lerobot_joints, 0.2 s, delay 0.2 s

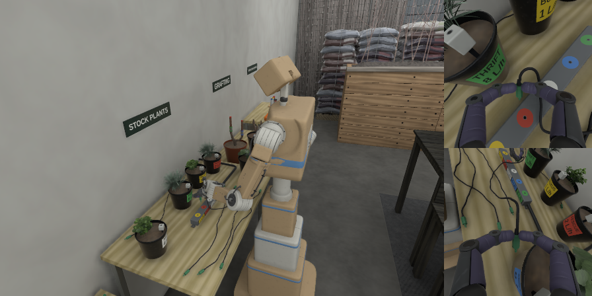R joints -28 21 30 119 -76 -12 87, 261 -271 155, 50 60 -62, 86 -39 32, 5, tips 0 -14 130, 0 8 131. L joints 16 20 -39 82 -19 -32 107, 471 117 78, 59 -41 -69, -69 -70 -17, 6, tips 0 13 131, 0 -10 131. Torso joints 657. Base. Camera -200 1212 983, 38 -83 -42, -92 -39 -5
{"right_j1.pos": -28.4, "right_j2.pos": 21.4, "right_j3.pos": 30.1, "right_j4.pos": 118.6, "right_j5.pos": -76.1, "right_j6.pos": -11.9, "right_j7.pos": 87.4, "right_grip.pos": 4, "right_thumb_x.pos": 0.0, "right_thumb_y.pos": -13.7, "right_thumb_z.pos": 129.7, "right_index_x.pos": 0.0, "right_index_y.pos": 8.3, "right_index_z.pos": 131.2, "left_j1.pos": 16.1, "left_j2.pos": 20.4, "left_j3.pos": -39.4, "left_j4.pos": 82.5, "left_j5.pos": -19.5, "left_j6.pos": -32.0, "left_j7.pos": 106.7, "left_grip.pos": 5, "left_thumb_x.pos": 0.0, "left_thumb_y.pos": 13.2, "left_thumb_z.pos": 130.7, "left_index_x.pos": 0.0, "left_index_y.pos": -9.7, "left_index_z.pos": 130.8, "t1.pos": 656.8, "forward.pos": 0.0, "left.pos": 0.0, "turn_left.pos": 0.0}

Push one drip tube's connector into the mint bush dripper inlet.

{"right_j1.pos": -35.9, "right_j2.pos": 38.1, "right_j3.pos": 36.0, "right_j4.pos": 107.0, "right_j5.pos": -68.5, "right_j6.pos": 20.4, "right_j7.pos": 102.0, "right_grip.pos": 0, "right_thumb_x.pos": 0.0, "right_thumb_y.pos": 0.6, "right_thumb_z.pos": 120.5, "right_index_x.pos": 0.0, "right_index_y.pos": -14.6, "right_index_z.pos": 113.8, "left_j1.pos": 7.3, "left_j2.pos": 11.5, "left_j3.pos": -42.8, "left_j4.pos": 82.5, "left_j5.pos": -2.8, "left_j6.pos": -18.9, "left_j7.pos": 101.8, "left_grip.pos": 0, "left_thumb_x.pos": 0.0, "left_thumb_y.pos": -2.7, "left_thumb_z.pos": 119.9, "left_index_x.pos": 0.0, "left_index_y.pos": 14.2, "left_index_z.pos": 113.8, "t1.pos": 656.5, "forward.pos": 0.2, "left.pos": -0.1, "turn_left.pos": 0.0}
